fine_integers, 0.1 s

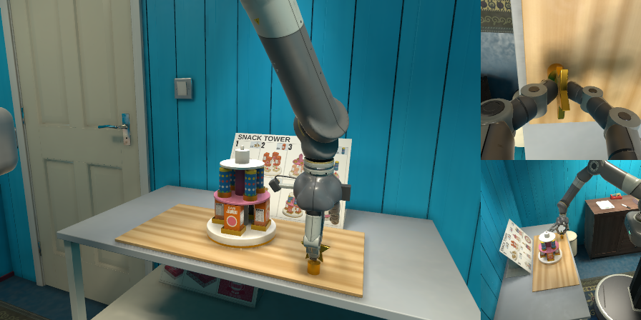R 640 -256 75, 11 3 -99, 95 29 12, 5, tips 0 -15 176, 30 125 157, 0 13 179, -30 120 161. Camera 38 -522 393, 77 61 -19, 62 -78 1
63966,-25597,7479,18295,24638,1444,491,0,-1513,17634,3034,12474,15668,0,1307,17890,-3034,12009,16103

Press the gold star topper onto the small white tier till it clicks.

63971,-25602,8075,18296,24639,1447,0,0,87,16834,3034,11874,16169,0,-1293,16490,-3034,12109,16003
